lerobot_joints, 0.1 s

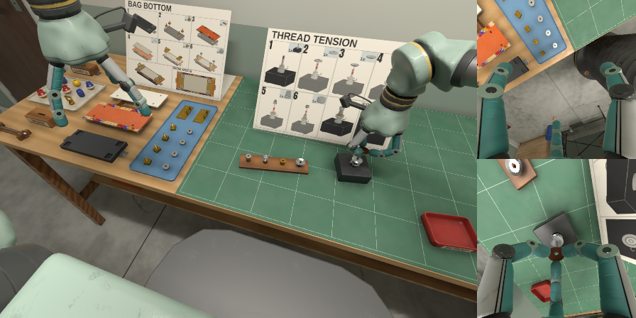R joints 104 26 -114 82 -101 89 -107, 570 -154 896, 0 0 -100, 67 -74 0, 21, tips 0 -19 132, 16 9 133, -16 9 132. L joints 126 71 -97 116 -121 139 -95, 360 379 1070, 0 0 -100, 0 -100 0, 142, tips 0 82 147, 71 -41 147, -71 -41 147. Torso joints 302. Base. Camera 99 26 1332, 60 20 -77, 32 -95 0
{"right_j1.pos": 104.2, "right_j2.pos": 25.5, "right_j3.pos": -113.6, "right_j4.pos": 81.8, "right_j5.pos": -100.8, "right_j6.pos": 89.3, "right_j7.pos": -107.0, "right_grip.pos": 15, "right_thumb_x.pos": 0.0, "right_thumb_y.pos": -18.9, "right_thumb_z.pos": 132.1, "right_index_x.pos": 15.5, "right_index_y.pos": 8.7, "right_index_z.pos": 132.7, "right_middle_x.pos": -16.3, "right_middle_y.pos": 8.8, "right_middle_z.pos": 132.1, "left_j1.pos": 125.7, "left_j2.pos": 71.1, "left_j3.pos": -97.0, "left_j4.pos": 116.1, "left_j5.pos": -120.6, "left_j6.pos": 139.2, "left_j7.pos": -95.2, "left_grip.pos": 100, "left_thumb_x.pos": 0.0, "left_thumb_y.pos": 82.0, "left_thumb_z.pos": 146.6, "left_index_x.pos": 71.1, "left_index_y.pos": -41.0, "left_index_z.pos": 146.5, "left_middle_x.pos": -71.1, "left_middle_y.pos": -41.0, "left_middle_z.pos": 146.5, "t1.pos": 302.1, "forward.pos": 0.0, "left.pos": 0.0, "turn_left.pos": 0.0}

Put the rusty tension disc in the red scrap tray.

{"right_j1.pos": 106.6, "right_j2.pos": 29.5, "right_j3.pos": -114.1, "right_j4.pos": 85.8, "right_j5.pos": -100.8, "right_j6.pos": 90.3, "right_j7.pos": -107.2, "right_grip.pos": 5, "right_thumb_x.pos": 0.0, "right_thumb_y.pos": -16.8, "right_thumb_z.pos": 131.1, "right_index_x.pos": 11.9, "right_index_y.pos": 6.5, "right_index_z.pos": 130.5, "right_middle_x.pos": -13.0, "right_middle_y.pos": 7.2, "right_middle_z.pos": 130.3, "left_j1.pos": 125.7, "left_j2.pos": 71.0, "left_j3.pos": -96.9, "left_j4.pos": 116.2, "left_j5.pos": -120.6, "left_j6.pos": 139.2, "left_j7.pos": -95.1, "left_grip.pos": 100, "left_thumb_x.pos": 0.0, "left_thumb_y.pos": 82.0, "left_thumb_z.pos": 146.6, "left_index_x.pos": 71.1, "left_index_y.pos": -41.0, "left_index_z.pos": 146.5, "left_middle_x.pos": -71.1, "left_middle_y.pos": -41.0, "left_middle_z.pos": 146.5, "t1.pos": 302.2, "forward.pos": -0.1, "left.pos": 0.0, "turn_left.pos": 0.0}
